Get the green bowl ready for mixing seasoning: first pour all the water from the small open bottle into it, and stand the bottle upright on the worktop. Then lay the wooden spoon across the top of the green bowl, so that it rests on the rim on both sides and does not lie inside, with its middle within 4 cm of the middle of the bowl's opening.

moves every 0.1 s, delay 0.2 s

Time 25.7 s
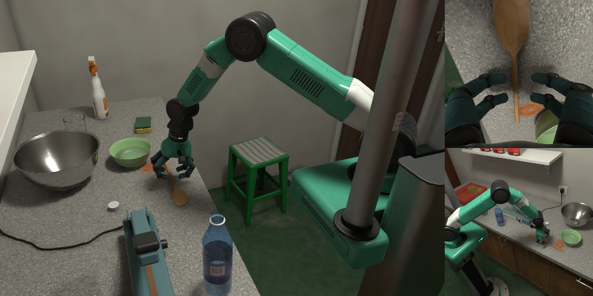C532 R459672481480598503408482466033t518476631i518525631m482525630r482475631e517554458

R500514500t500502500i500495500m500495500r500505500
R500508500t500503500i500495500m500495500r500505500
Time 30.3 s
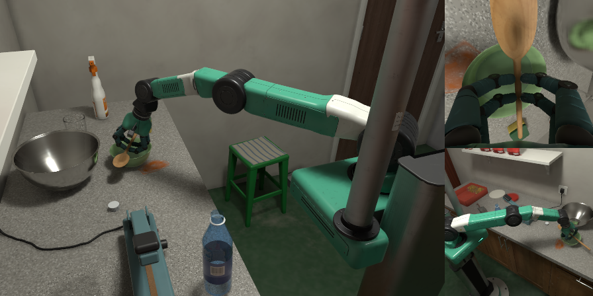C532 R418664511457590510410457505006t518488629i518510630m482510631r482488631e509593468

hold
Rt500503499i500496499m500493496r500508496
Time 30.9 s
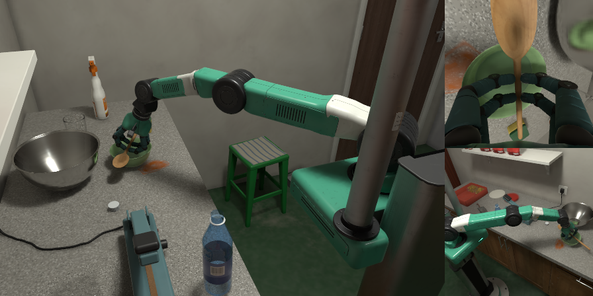C532 R418664511457590510410457505006t518488629i518510631m482510631r482488631e509593468

Rt500488501i500513500m500514500r500488500
Rt500491501m500512500r500490500
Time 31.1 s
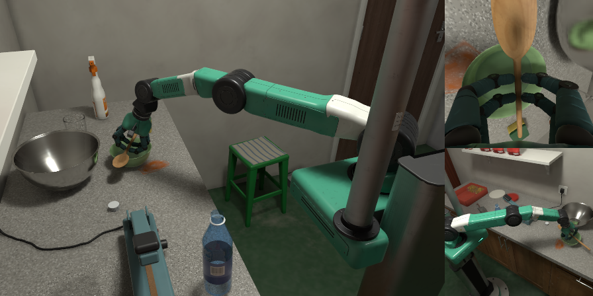C532 R418664511457590510410457505009t518487629i518511631m482511631r482487631e509593468

Ri500508500r500494500
hold
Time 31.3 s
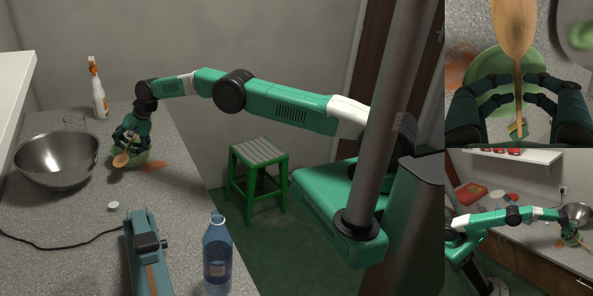C532 R418664511457590510410457505018t518482630i518516631m482515631r482482631e509593468

hold
hold
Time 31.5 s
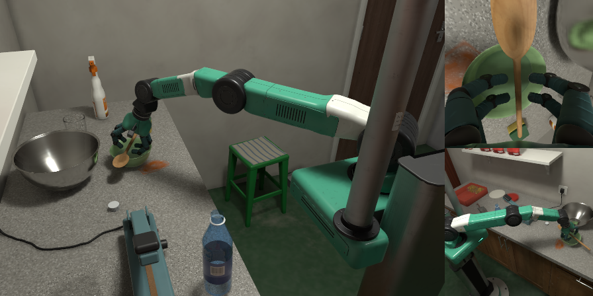C532 R418664511457590510410457505031t518476630i518523631m482523631r482477631e509593468

hold
hold
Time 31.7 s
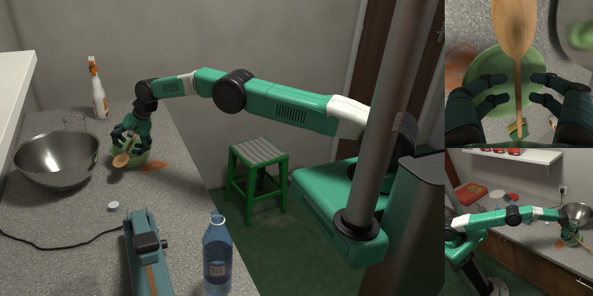C532 R418664511457590510410457505032t518476630i518524631m482524631r482476631e509593468

hold
hold
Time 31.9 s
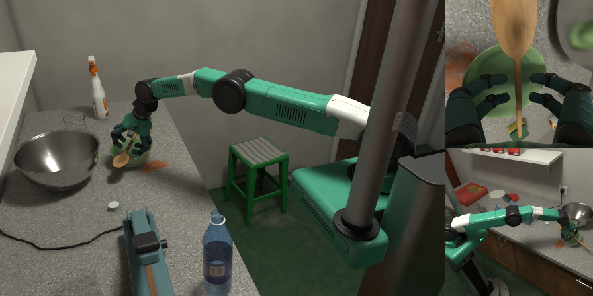C532 R418664511457590510410457505032t518476630i518524631m482524631r482476631e509593468

hold
R500499500
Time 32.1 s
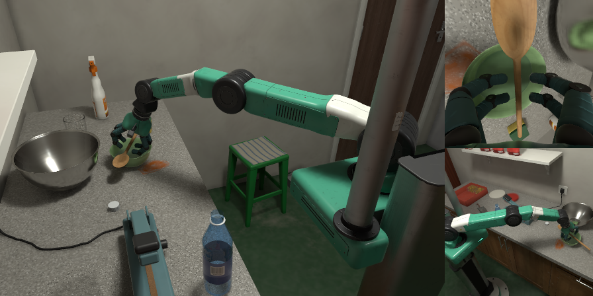C532 R418664511457590510410457505032t518476630i518524631m482524631r482476631e509593468

R501498500
R501495500
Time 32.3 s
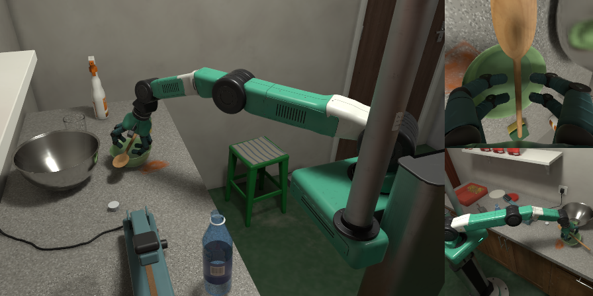C532 R418664511457590510410457505032t518476630i518524631m482524631r482476631e509593468

R502489499
R503482499
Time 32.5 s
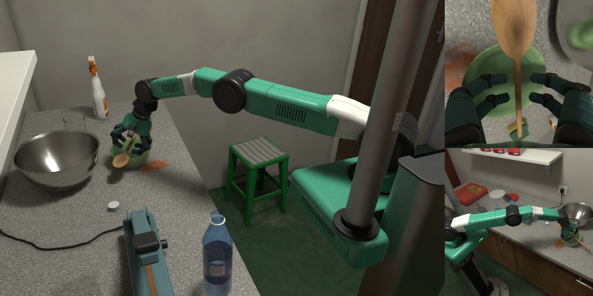C532 R418664511457590510410457505032t518476630i518524631m482524631r482476631e509592468

R507472496
R511462495
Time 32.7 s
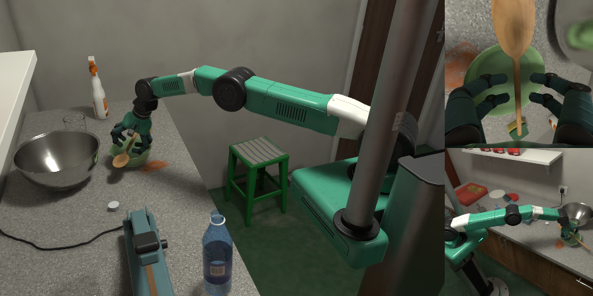C532 R418662511457590510410457505032t518476630i518524631m482524631r482476631e510590468

R515454492
R519452490
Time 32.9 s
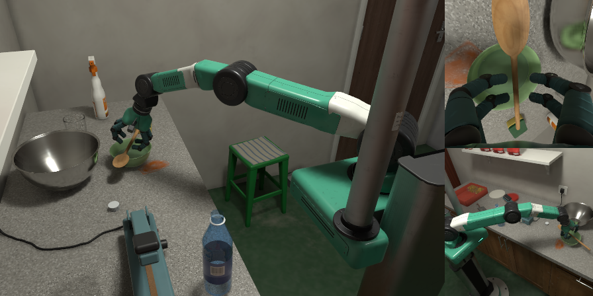C532 R419658510457590510410457505032t518476630i518524631m482524631r482476631e510585468

R520455489
R520462489
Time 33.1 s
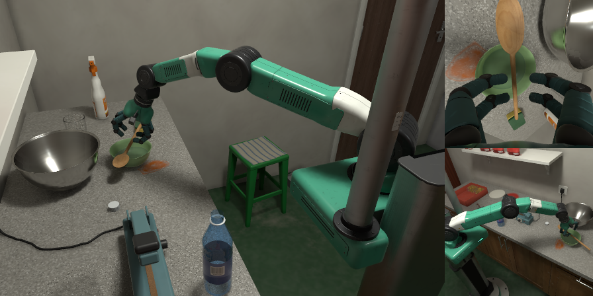C532 R422649509457590510410457505032t518476630i518524631m482524631r482476631e513574467

R515474492
R510483495
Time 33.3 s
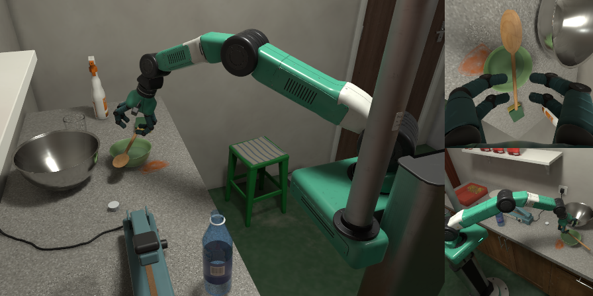C532 R426640507457590510410456505032t518476630i518524631m482524631r482476631e516563465

R505492498
hold
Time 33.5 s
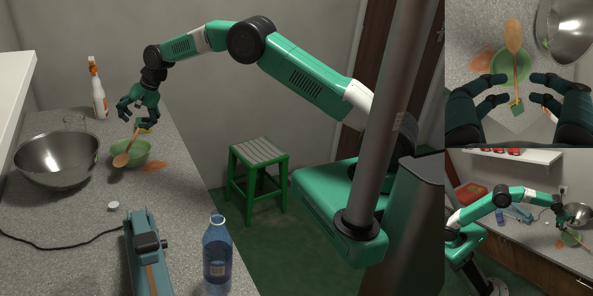C532 R429635505457590510410456505032t518476630i518524631m482524631r482476631e519556463

hold
hold
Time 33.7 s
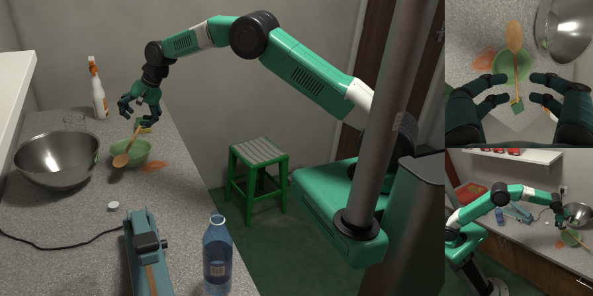C532 R430633504457590510410457505032t518476630i518524631m482524631r482476631e520554463

hold
hold
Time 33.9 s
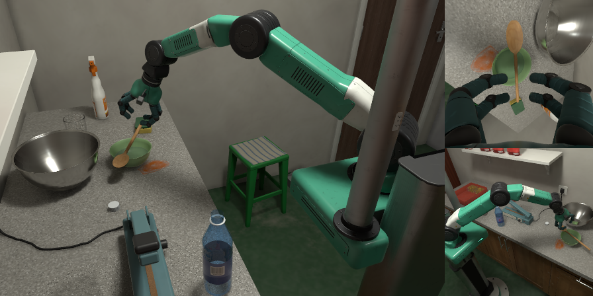C532 R430632504457590510410457505032t518476630i518524631m482524631r482476631e520554463

hold
hold
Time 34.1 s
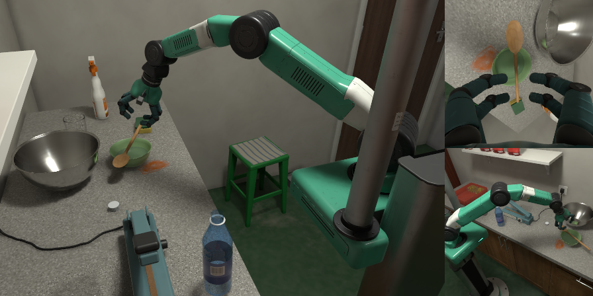C532 R430633504457590510410457505032t518476630i518524631m482524631r482476631e520554463

hold
hold
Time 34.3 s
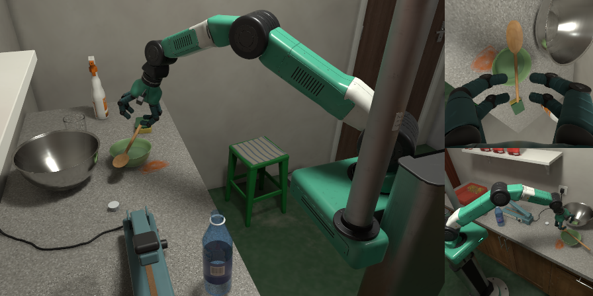C532 R430633504457590510410457505032t518476630i518524631m482524631r482476631e520554463

hold
hold
